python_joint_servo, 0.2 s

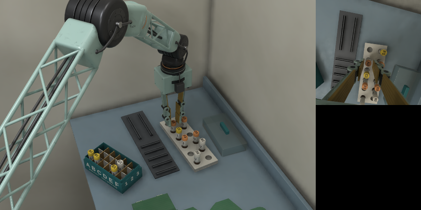R joints 50 57 75 0 49 -55, 640 -728 87, 0 0 -100, 10 -100 0, 32. Torso joints 152. Base. Camera -511 -268 1165, 73 -25 -63, -35 -94 -3
arm.servo_j([0.873, 0.987, 1.301, -0.002, 0.856, -0.967])
arm.gripper.move(0.032)
torso.move(0.152)
base.move(0.000, 0.000, 0.000)

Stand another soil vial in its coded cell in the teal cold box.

arm.servo_j([0.873, 0.994, 1.305, -0.001, 0.843, -0.967])
